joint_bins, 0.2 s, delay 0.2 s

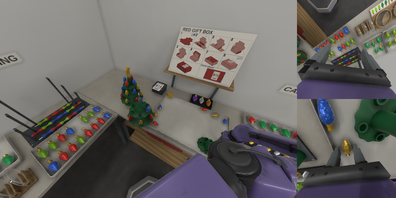R joints 65 138 64 120 -89 -45 54, 108 -592 29, 7 -11 -99, 85 53 0, 40. L joints 168 44 16 88 -9 -110 34, 475 401 424, 0 0 -100, 21 98 -1, 94. Torso joints 751. Base. Head -28 46. Camera 121 -38 708, 61 -33 -72, -47 -88 0

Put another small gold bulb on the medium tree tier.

129 126 127 126 128 128 128 108 127 127 129 128 128 128 128 255 128 128 128 128 128 128
